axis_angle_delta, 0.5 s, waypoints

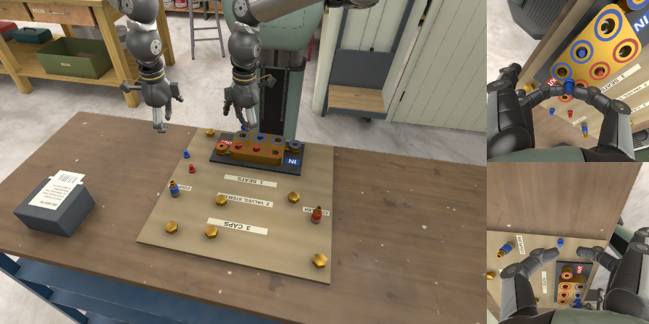R 438 -235 122, -4 -1 -100, -98 -20 4, 24, tips 0 -22 129, 23 100 131, 0 20 131, -23 103 129. L 377 -24 107, -2 -3 -100, 78 63 -4, 7, tips 0 15 128, 23 -78 145, 0 -10 130, -23 -80 145. Base. Camera 1013 140 618, -68 -18 -71, -24 97 -2

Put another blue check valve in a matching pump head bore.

right position: 0.0 0.0 0.0; gripper: 2.4; thumb: 0.0 0.0 0.0; index: 0.0 0.3 -0.2; middle: 0.0 0.0 0.0; ring: 0.0 0.0 0.0
left position: -1.8 -0.2 -2.2; rotation: 0.02 0.05 -1.00 9.8; gripper: 0.0; thumb: 0.0 -0.4 -0.2; index: 0.0 -0.1 0.0; middle: 0.0 0.7 -0.3; ring: 0.0 0.0 0.0
